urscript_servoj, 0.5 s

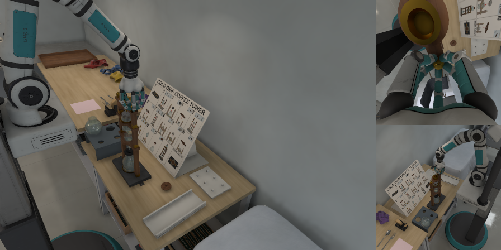R joints -3 7 131 0 42 75, 441 19 450, 1 0 -100, 31 -95 0, 19, tips 0 -17 145, 16 -5 145, 10 14 146, -10 15 145, -17 -5 145. Torso joints 882. Base. Camera 20 -925 1012, 52 66 -54, 81 -59 6
servoj([-0.0457, 0.1151, 2.2887, 0.0023, 0.7288, 1.3029])
rq_move(224)
set_thumb([0.000, -0.017, 0.145])
set_index([0.016, -0.005, 0.145])
set_middle([0.010, 0.014, 0.146])
set_ring([-0.010, 0.015, 0.145])
set_little([-0.017, -0.005, 0.145])
set_torso([0.882])
set_base([0.000, 0.000, 0.0000])

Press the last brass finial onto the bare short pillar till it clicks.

servoj([-0.0476, 0.0983, 2.2859, 0.0020, 0.7530, 1.3047])
rq_move(249)
set_thumb([0.000, 0.006, 0.131])
set_index([-0.014, 0.004, 0.123])
set_middle([-0.009, -0.013, 0.122])
set_ring([0.008, -0.010, 0.123])
set_little([0.014, 0.004, 0.123])
set_base([0.000, 0.000, 0.0001])
